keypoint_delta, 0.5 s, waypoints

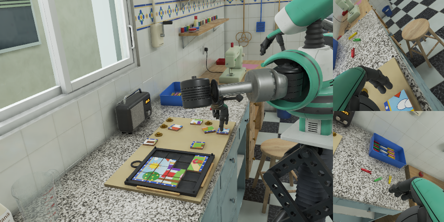R 506 306 1484, 0 100 0, -73 0 68, 96, tips 15 -12 123, 21 106 124, 4 106 125, -13 107 122, -28 104 102. L 223 588 1298, 0 100 0, -35 0 -94, 63, tips 15 -8 124, 24 -86 126, 7 -86 125, -10 -40 66, -22 -39 60. Base. Camera 638, -3 36 93, 100 8 0

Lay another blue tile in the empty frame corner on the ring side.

R500500500 L499524499499501496502501505t500500500i500500500m500500500r500500500l501499499 B500500500
